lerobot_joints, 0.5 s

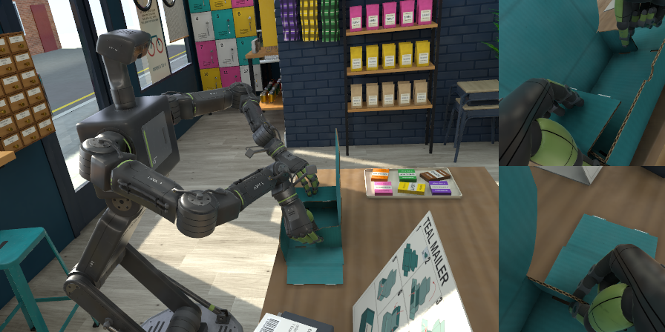R joints 70 22 -86 87 39 -92 162, 581 -100 856, 46 32 -83, 13 -95 -29, 0, tips 15 38 123, 18 49 121, 6 45 62, -11 43 56, -22 41 51. L joints 86 50 -106 114 36 -37 58, 504 113 896, 19 -12 -97, -81 54 -23, 87, tips 15 1 126, 21 -97 126, 4 -104 125, -13 -99 122, -28 -98 106. Torso joints 411. Base. Camera 662 -1068 1523, -24 89 -40, 97 21 -12
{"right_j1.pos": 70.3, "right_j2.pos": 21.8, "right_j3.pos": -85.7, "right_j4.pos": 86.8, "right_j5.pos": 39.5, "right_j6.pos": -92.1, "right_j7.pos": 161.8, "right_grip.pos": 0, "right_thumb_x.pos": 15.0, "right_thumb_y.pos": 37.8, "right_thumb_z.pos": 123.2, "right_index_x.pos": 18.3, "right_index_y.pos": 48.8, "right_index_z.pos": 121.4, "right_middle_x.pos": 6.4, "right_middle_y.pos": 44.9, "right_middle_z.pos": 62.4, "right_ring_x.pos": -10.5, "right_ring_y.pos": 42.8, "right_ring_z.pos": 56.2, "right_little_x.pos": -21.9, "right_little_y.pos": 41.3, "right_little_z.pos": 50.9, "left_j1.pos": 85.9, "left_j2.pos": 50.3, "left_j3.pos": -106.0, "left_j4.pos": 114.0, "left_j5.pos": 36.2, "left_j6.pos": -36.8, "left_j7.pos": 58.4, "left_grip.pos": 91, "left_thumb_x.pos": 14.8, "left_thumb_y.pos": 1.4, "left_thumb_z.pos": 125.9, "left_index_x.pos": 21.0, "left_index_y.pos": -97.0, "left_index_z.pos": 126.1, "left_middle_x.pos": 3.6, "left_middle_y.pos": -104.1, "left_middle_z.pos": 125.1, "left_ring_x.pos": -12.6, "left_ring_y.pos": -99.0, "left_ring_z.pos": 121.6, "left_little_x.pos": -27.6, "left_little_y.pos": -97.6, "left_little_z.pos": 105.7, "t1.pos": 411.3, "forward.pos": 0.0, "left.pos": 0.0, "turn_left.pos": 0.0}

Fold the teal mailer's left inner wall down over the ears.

{"right_j1.pos": 70.0, "right_j2.pos": 21.4, "right_j3.pos": -85.8, "right_j4.pos": 85.4, "right_j5.pos": 39.7, "right_j6.pos": -91.4, "right_j7.pos": 161.1, "right_grip.pos": 0, "right_thumb_x.pos": 18.8, "right_thumb_y.pos": 67.6, "right_thumb_z.pos": 108.8, "right_index_x.pos": 21.1, "right_index_y.pos": 29.1, "right_index_z.pos": 110.5, "right_middle_x.pos": 6.3, "right_middle_y.pos": 44.9, "right_middle_z.pos": 63.2, "right_ring_x.pos": -10.7, "right_ring_y.pos": 43.1, "right_ring_z.pos": 56.1, "right_little_x.pos": -21.5, "right_little_y.pos": 41.3, "right_little_z.pos": 50.8, "left_j1.pos": 91.5, "left_j2.pos": 51.2, "left_j3.pos": -114.3, "left_j4.pos": 108.4, "left_j5.pos": 49.1, "left_j6.pos": -20.0, "left_j7.pos": 40.9, "left_grip.pos": 37, "left_thumb_x.pos": 16.2, "left_thumb_y.pos": -34.8, "left_thumb_z.pos": 124.3, "left_index_x.pos": 20.0, "left_index_y.pos": -77.6, "left_index_z.pos": 127.4, "left_middle_x.pos": 3.7, "left_middle_y.pos": -89.7, "left_middle_z.pos": 125.8, "left_ring_x.pos": -12.6, "left_ring_y.pos": -93.6, "left_ring_z.pos": 121.7, "left_little_x.pos": -27.6, "left_little_y.pos": -94.7, "left_little_z.pos": 107.2, "t1.pos": 411.1, "forward.pos": 0.0, "left.pos": 0.1, "turn_left.pos": 0.0}
